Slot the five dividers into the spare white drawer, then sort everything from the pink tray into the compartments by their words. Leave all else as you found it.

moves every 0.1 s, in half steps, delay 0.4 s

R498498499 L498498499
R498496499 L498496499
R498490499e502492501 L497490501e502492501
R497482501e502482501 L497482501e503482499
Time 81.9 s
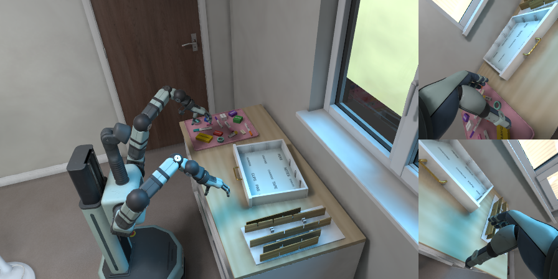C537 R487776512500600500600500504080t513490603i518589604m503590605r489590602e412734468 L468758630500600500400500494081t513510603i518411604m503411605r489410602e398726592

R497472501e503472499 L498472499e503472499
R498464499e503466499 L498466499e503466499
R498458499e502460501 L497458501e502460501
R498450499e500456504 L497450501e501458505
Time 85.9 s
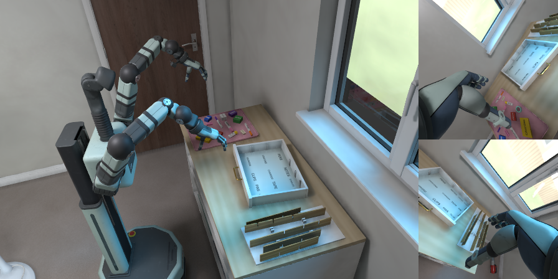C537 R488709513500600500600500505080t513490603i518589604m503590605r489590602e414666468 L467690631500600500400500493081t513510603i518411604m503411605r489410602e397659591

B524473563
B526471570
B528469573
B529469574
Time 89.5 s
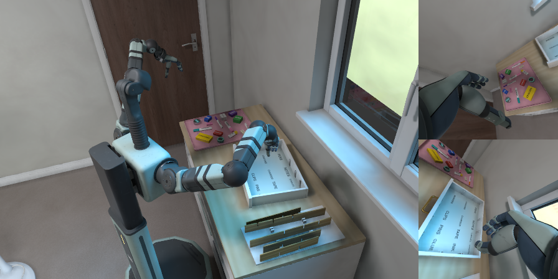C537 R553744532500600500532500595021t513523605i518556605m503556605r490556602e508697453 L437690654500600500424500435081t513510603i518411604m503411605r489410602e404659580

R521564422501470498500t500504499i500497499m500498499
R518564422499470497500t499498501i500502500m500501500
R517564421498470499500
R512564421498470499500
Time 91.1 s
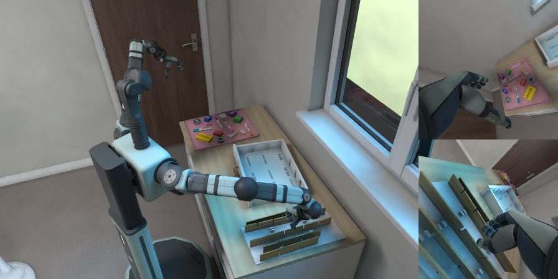C537 R567793478500600500461500592016t512525604i518554605m503554605r490554602e516715457 L437690654500600500424500435081t513510603i518411604m503411605r489410602e404659580

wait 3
R493496500
hold
hold
R497496501
hold
R497498501
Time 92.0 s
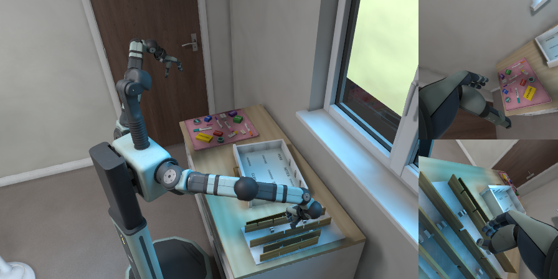C537 R567793478500600500461500592016t512525604i518554605m503554605r490554602e516714457 L437690654500600500424500435081t513510603i518411604m503411605r489410602e404659580

R496508500
R496518500500502500500
R495528501
R495534501498502499500
R496534500
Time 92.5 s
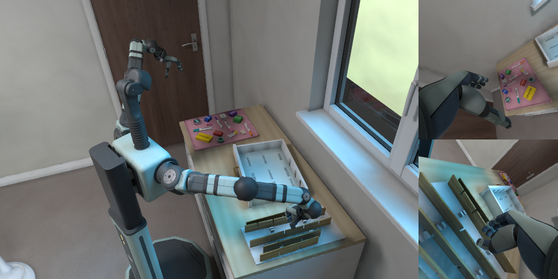C537 R567793478500600500462500592016t512525604i518554605m503554605r490554602e516715457 L437690654500600500424500435081t513510603i518411604m503411605r489410602e404659580

R497530501
R497526501500500500500
R497522501t500501500m500499500r500498500
R497512501t500505500i500496500m500496500r500495500
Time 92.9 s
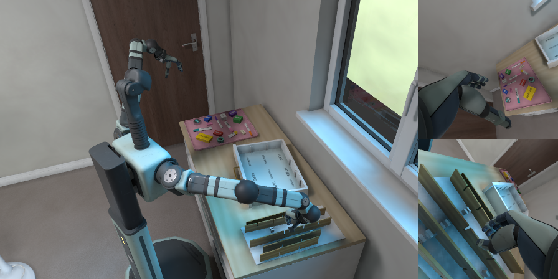C537 R566801478500600499463501593016t512525604i518554605m503554605r490554602e517719456 L437690654500600500424500435081t513510603i518411604m503411605r489410602e404659580

R497504501r500495500
Rt500505500i500496500m500496500r500494500
Rt500504500i500496500m500496500r500494500
Rt500504500i500496500m500496500r500494500
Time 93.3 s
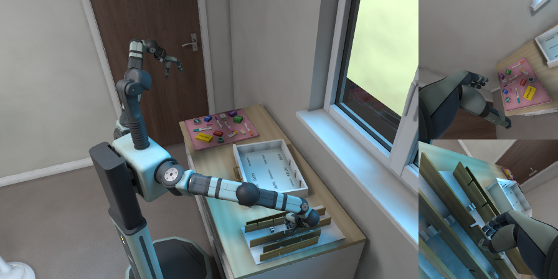C537 R566806478499600499463501593014t512526604i518553605m503553605r490553602e517722457 L437690654500600500424500435081t513510603i518411604m503411605r489410602e404659580

Rt500504500i500495500m500496500r500495500
Rt500505500i500495500m500495500
Rt500500499i500501500m500495500
Rt500505498i500498499m500500499r500498499
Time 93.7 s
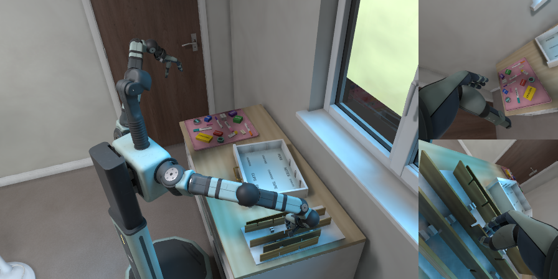C537 R566806478500600499463501593004t513531605i518548605m503548605r489546603e517722457 L437690654500600500424500435081t513510603i518411604m503411605r489410602e404659580

R497488498t501510496i500496498m500500499
R498474499t501513496i499494498
R497454501t501511496m500499499
R495436501t501510497m500498499
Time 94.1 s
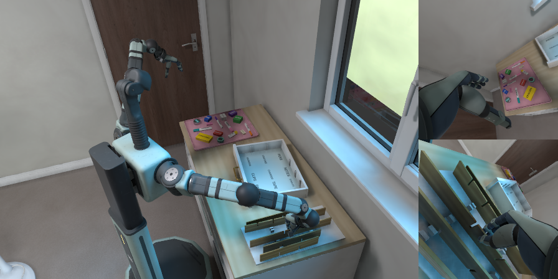C537 R566806478500600499463501593002t513531605i518547605m503544606r489543603e517722457 L437690654500600500424500435081t513510603i518411604m503411605r489410602e404659580

R495420504500502500500t500509497i500493497r501498499
R496414511500506500500
R497440536500516500500
R497474563501528503500
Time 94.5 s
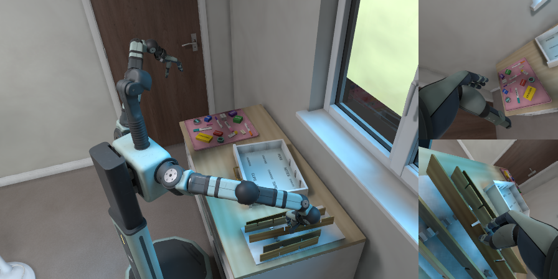C537 R567797478500600499463501593000t513534604i517547606m503545605r489543602e516716456 L437690654500600500424500435081t513510603i518411604m503411605r489410602e404659580

R497492575501534503500
R498496578502536501500
R496496577502536501500
R496496577502536501500r500499500
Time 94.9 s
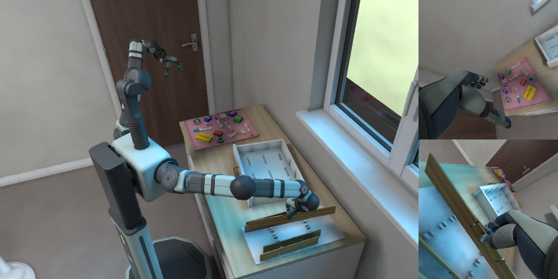C537 R566785486499600500475500597000t513533604i518547605m503545605r490543602e513710453 L437690654500600500424500435081t513510603i518411604m503411605r489410602e404659580

R495496579502536501500
R495496579503536499500
R498496578503536499500
R498498578502536501500e514504523
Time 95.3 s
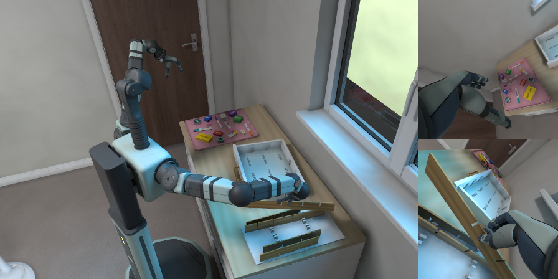C537 R566785503498600500502500600000t513533604i518547605m503545605r490543602e512713449 L437690654500600500424500435081t513510603i518411604m503411605r489410602e404659580

R496498577502536501500e517498531
R496498577502536501500e517490538
R496496577502536501500
R496498577502536501500
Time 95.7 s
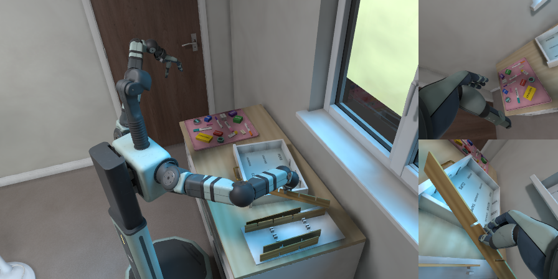C537 R566784520498600502529499596000t513533604i518547605m503545605r490543603e513714451 L437690654500600500424500435081t513510603i518411604m503411605r489410602e404659580

R496498577502536501500
R496498577502536501500
R496498577502536501500
R496498577502536501500
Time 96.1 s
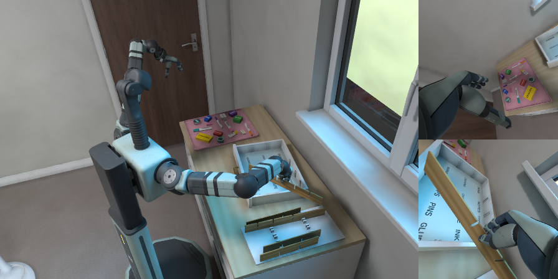C537 R566785537498600503554499584000t513533604i518547605m503545605r490543603e517711461 L437690654500600500424500435081t513510603i518411604m503411605r489410602e404659580

R497498575502536501500
R497496575500536500500
R497498575499536502500
R496498577502536501500
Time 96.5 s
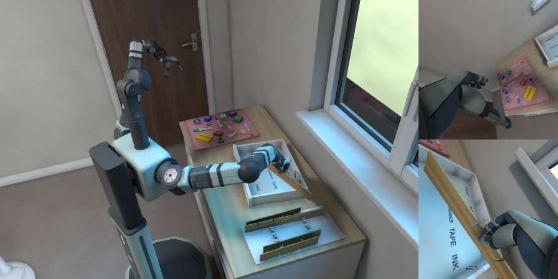C537 R566785555498600505575499566000t513533604i518547605m503545605r490543603e521708478 L437690654500600500424500435081t513510603i518411604m503411605r489410602e404659580

R497498575502534501500
R497498568502532501500
R496502549500524500500
R497508528500516500500
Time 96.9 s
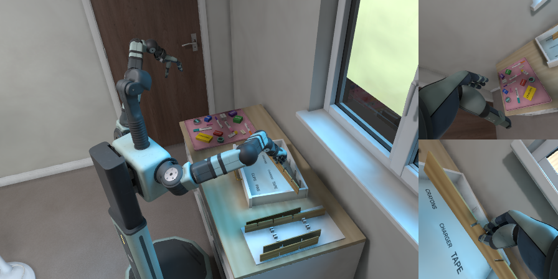C537 R566785572498600506590499543000t513533604i518547605m503545605r490543603e520707500 L437690654500600500424500435081t513510603i518411604m503411605r489410602e404659580

R500506512
hold
R499498497501500498500
hold
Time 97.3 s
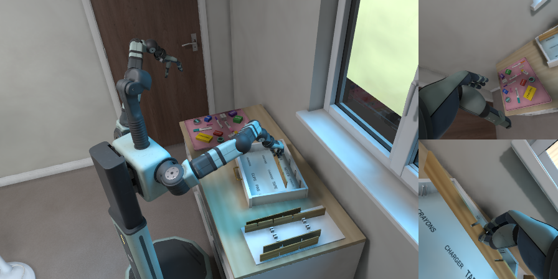C537 R566786584499600506597500525000t513533604i518547605m503545605r490543603e515711517 L437691654500600500424500435081t513510603i518411604m503411605r489410602e404659580

Rr500498499
hold
hold
hold
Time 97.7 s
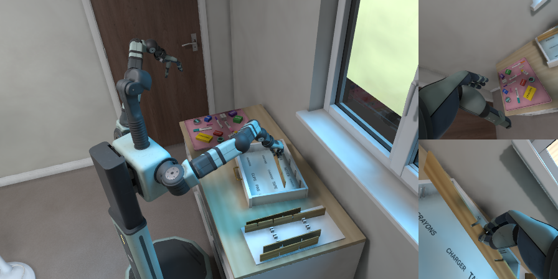C537 R566786584499600507597499524000t513533604i518547605m503545605r490543603e515711518 L437690654500600500424500435081t513510603i518411604m503411605r489410602e404659580

hold
hold
R499498495
hold
hold
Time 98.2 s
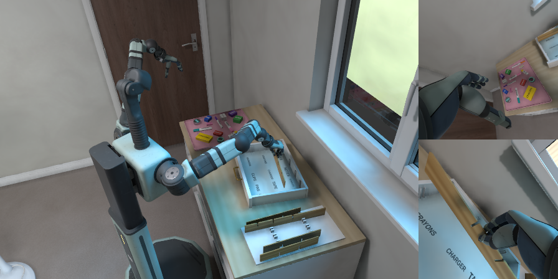C537 R566786584499600507597499524000t513533604i518547605m503545605r489543602e515711518 L437690654500600500424500435081t513510603i518411604m503411605r489410602e404659580

hold
R498504496499494497500
R500510493499490495500e509512489
R502512492
R505514496
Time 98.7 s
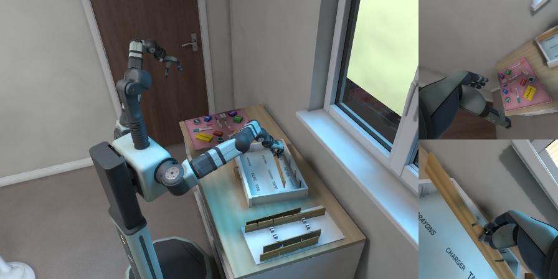C537 R566786584499600507597499524000t513533604i518547605m503545605r489543602e515711517 L437690654500600500424500435081t513510603i518411604m503411605r489410602e404659580

R504516498
R498516499
R498516499
R499516497
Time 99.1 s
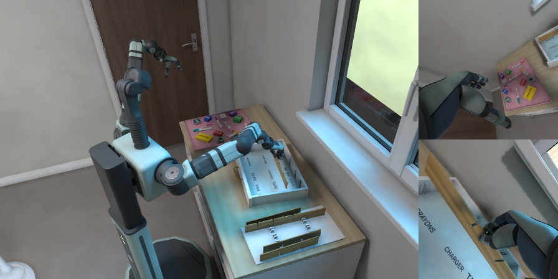C537 R567789583501600506596497529000t513533604i518547605m503545605r489543602e516713516 L437690654500600500424500435081t513510603i518411604m503411605r489410602e404658580

hold
Rt499509497
R497498498
hold
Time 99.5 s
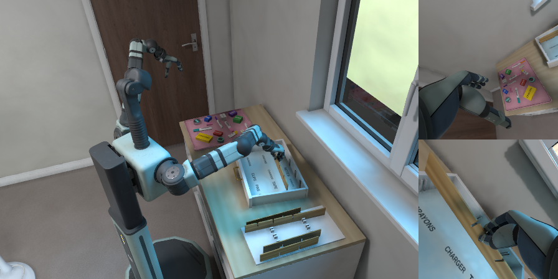C537 R567793583501600506596497529000t513533604i518547605m503545605r489543602e517715516 L437690654500600500424500435081t513510603i518411604m503411605r489410602e404659580

hold
R499498497
hold
hold
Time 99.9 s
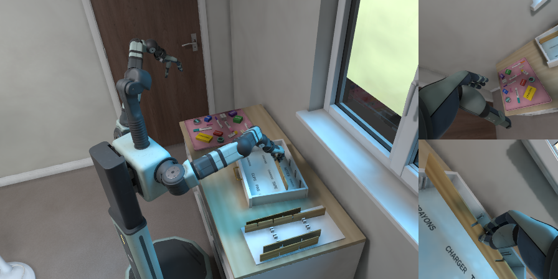C537 R567793583501600506596497529000t513533604i518547605m503545605r489542602e517715516 L437690654500600500424500435081t513510603i518411604m503411605r489410602e404659580

R500498493503500499500
R501498491504500500500
R500504493500500500500
R499512497494500499500
R498514499491500499500
R498512499493500500500
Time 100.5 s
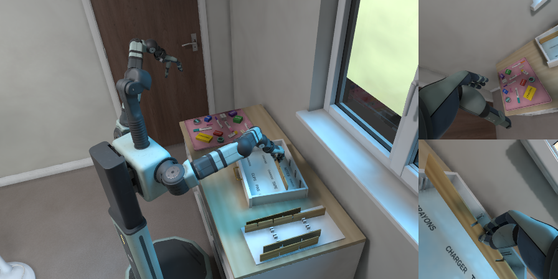C537 R567793583501600508596496529000t513533604i518547605m503545605r489542602e517715515 L437691654500600500424500435081t513510603i518411604m503411605r489410602e404658580

R498512499496500500500
R498510499497500498500
R498506499
R498502499
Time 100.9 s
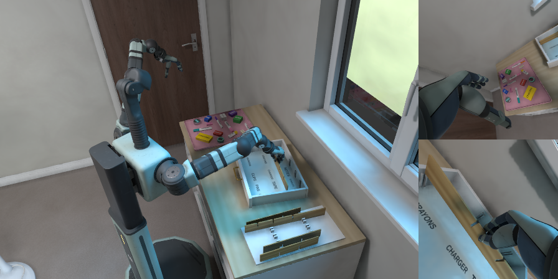C537 R567796583501600503596498529000t513533604i518547605m503545605r489542602e516717518 L437691654500600500424500435081t513510603i518411604m503411605r489410602e404658580

R498500499
hold
hold
hold
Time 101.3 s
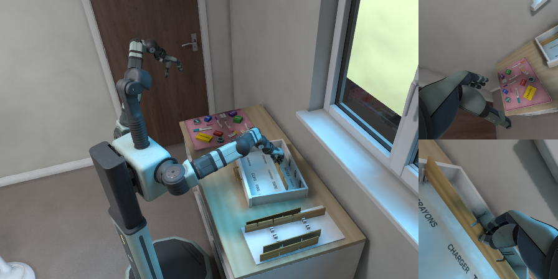C537 R567798583502600502596497529000t513533604i518547605m503545605r489542602e515718520 L437690654500600500424500435081t513510603i518411604m503411605r489410602e404658580

hold
R499504497t499516493i499490496m501496498r500497499
R498512499t500524488i499485493m501494497r501496498
R498524499t501526487i499484493
R498532499i498483492m500494497r501496498
R498532499
R498528499t500520491i499488495m500496498r500497499
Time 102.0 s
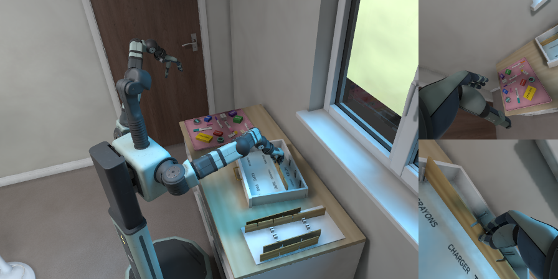C537 R567799583502600501596497529000t513534604i519546605m504545605r489542602e515719521 L437690654500600500424500435081t513510603i518411604m503411605r489410602e404659580

R499514497t501507498i502496499m500499500r500499500
R499502497t501500500i503501500m501500500r500501500
Rt501499500i501501500m500501500
Ri501501500m500501500r500501500
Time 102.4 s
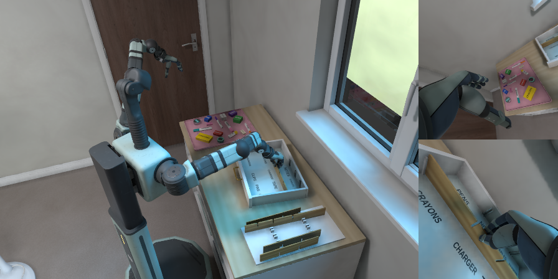C537 R567806583502600502596497529000t512534604i516546605m503544604r489542602e515724522 L437690654500600500424500435081t513510603i518411604m503411605r489410602e404659580

R498500499t500500499i501501500m500502500r500502500
Rt500498500i501503500m500503500r500504500
Rt500493500i500507500m500507500r501508500
Rt500493500i499506500r500508500
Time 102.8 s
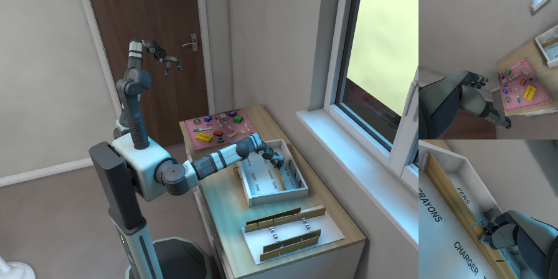C537 R567807583502600502596497529002t513532605i519548605m504545605r489543602e515724522 L437690654500600500424500435081t513510603i518411604m503411605r489410602e404659580

Rt500495500i498503500r500507500
Rm500502501
R498486499
R498470499m500501500r500501500
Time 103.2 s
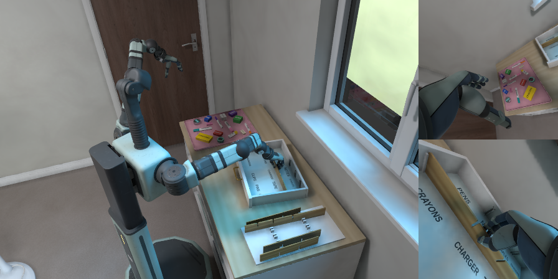C537 R567807583502600502596497529013t513527605i519553605m504551605r490550602e515724522 L437690654500600500424500435081t513510603i518411604m503411605r489410602e404659580

R498448496
R497428493500502500500t499502500i500499500m500499500r500499500
R497434475500512500500t500504499i500498500m500499500
R497452450500524500500t500501500i500499500m499500500
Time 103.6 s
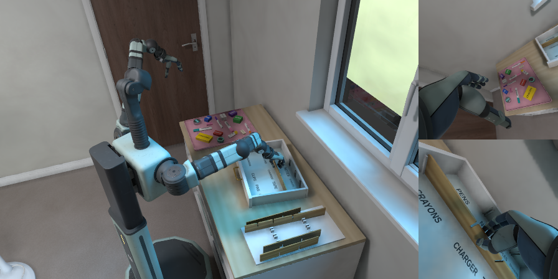C537 R567804584502600502596497529016t513525605i518553605m504553605r489553602e515722521 L437690654500600500424500435081t513510603i518411604m503411605r489410602e404658580

R498474433499532502500m500499500
R497492426501534503500t500499500e513496470
R496500425500536500500e512502465
R496500425500536500500
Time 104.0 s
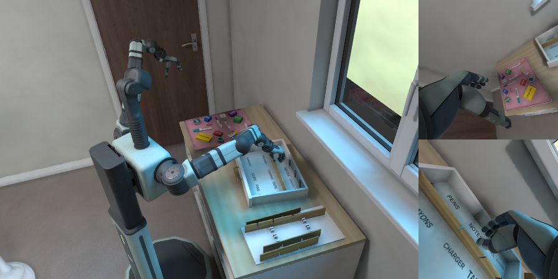C537 R567791578503600502598497520012t513527604i518552605m504553605r490553602e516713517 L437690654500600500424500435081t513510603i518411604m503411605r489410602e404658580

R497498426499536502500
R495498427499536502500e501486487
R495500427499534502500e497478489
R497498426499534502500e496476491
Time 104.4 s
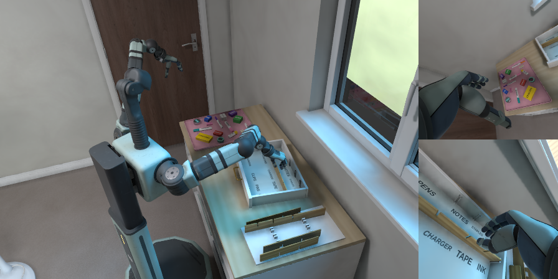C537 R566790562502600501600498493013t513526604i518552605m504552605r490553602e518711509 L437690654500600500424500435081t513510603i518411604m503411605r489410602e404659580

R496498425500536500500e495476492
R495498427500536500500e494476494
R495500427499536502500e494480494
R497498426499536502500e493480496
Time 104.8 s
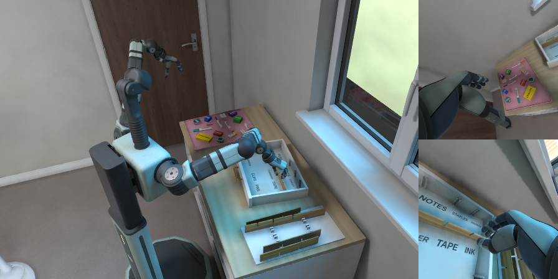C537 R566790546501600501594499467013t513526604i518552605m504552605r490553602e518707505 L437690654500600500424500435081t513510603i518411604m503411605r489410602e404659580

R497498426500536500500e492480493
R496498428500534500500e494482494
R495498427499534502500e494484494
R495498427499536502500e493484496
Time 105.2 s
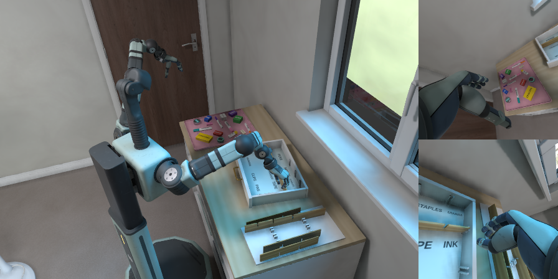C537 R565790529501600500582499442013t513526604i518552605m504552605r490553602e517701502 L437690654500600500424500435081t513510603i518411604m503411605r489410602e404659580

R495500427499536502500e497490493
R496498428500534500500e503498483
R498498429500534500500e505504475
R496500432500532500500e505504480
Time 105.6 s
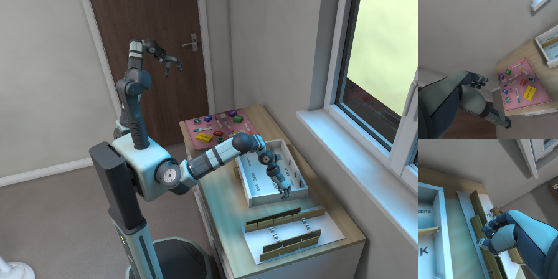C537 R565790513501600500563500422013t513526604i518552605m504552605r490553602e516697500 L437690654500600500424500435081t513510603i518411604m503411605r489410602e404659580

R496506451500524500500e503504495
R497514470499514502500e504508505
R498512487
R498504496500502500500
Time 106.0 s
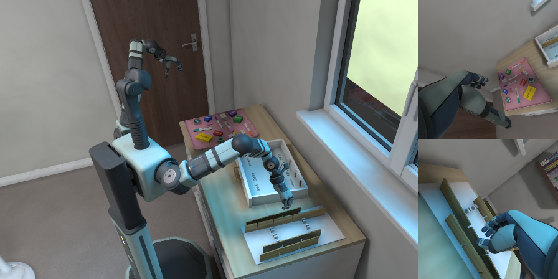C537 R564790498500600500541500409013t513526604i518552605m504552605r490553602e516696495 L437690654500600500424500435081t513510603i518411604m503411605r489410602e404659580

hold
hold
hold
hold
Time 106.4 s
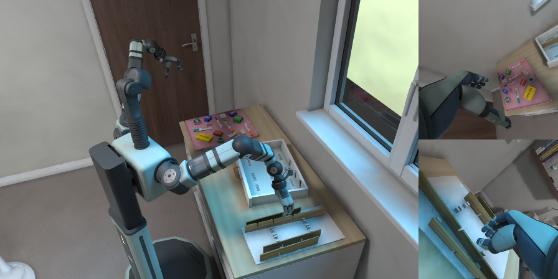C537 R564792494500600500535500406013t513526604i518552605m504552605r490553602e517697495 L437690654500600500424500435081t513510603i518411604m503411605r489410602e404658580

hold
hold
R497498501
hold
R497498501
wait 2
R502514501
R503530502498500499500
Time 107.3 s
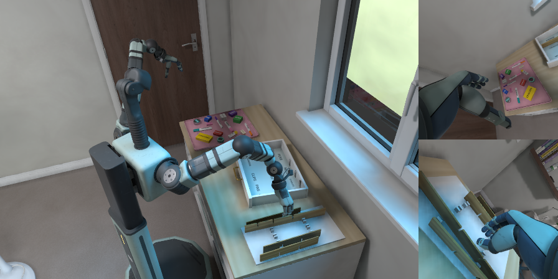C537 R564792494500600500535500406013t513526604i518552605m504552605r490553602e517697495 L437690654500600500424500435081t513510603i518411604m503411605r489410602e404658580

R502538504
R501540503
R500536500
R498528499t500501500i500498500m500498500r500498500
R497516501t500504500i500495500m500495500r500495500
